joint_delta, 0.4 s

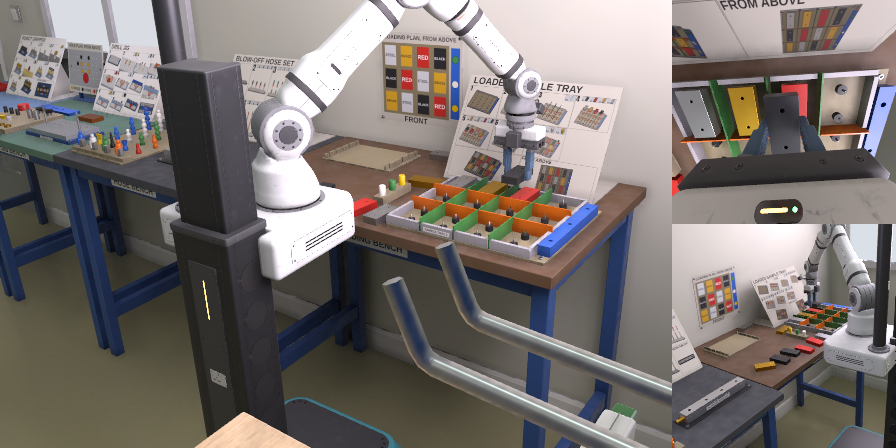R joints 35 42 94 0 44 -34, 536 -330 89, 0 0 -100, -1 -100 0, 42. Torso joints 555. Base. Camera -988 -978 673, 71 58 -40, 61 -79 -6

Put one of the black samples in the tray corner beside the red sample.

R563570368495563454490 B500500500
